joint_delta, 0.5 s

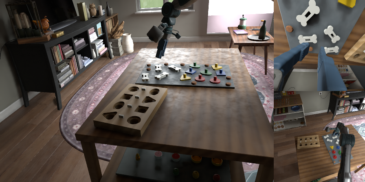R joints 22 50 70 16 49 -26, 729 -230 113, 27 11 -96, 8 99 14, 31. Torso joints 153. Base. Camera 483 920 529, 29 -83 -47, -96 -28 -8

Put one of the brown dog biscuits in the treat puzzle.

R499633292536530509500 B500500500
